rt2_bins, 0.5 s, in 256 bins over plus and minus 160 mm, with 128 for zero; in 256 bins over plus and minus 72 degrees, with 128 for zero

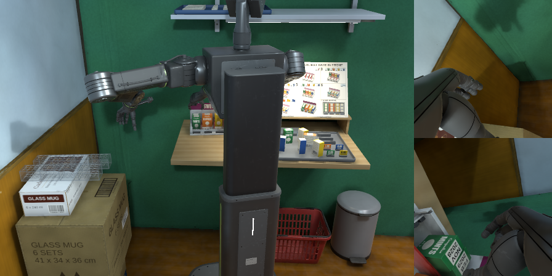R 646 71 133, 50 -8 -87, 17 99 0, 33, tips 12 8 104, 13 70 105, 5 37 62, -8 34 55, -18 33 50. L 342 430 181, 0 0 -100, -90 -43 0, 81, tips 13 10 103, 18 -89 104, 3 -90 105, -11 -90 102, -24 -88 86. Base. Camera -1270 405 802, 90 -19 -40, -20 -98 0

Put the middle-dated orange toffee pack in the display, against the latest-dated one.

0 128 126 128 128 128 128 152 128 128 128 128 128 128 128 128 128 128 128 128 128 128 128 128 126 129 128 128 128 0 128 128 128 128 128 128 128 128 128 128 128 128 128 128 128 124 149 136
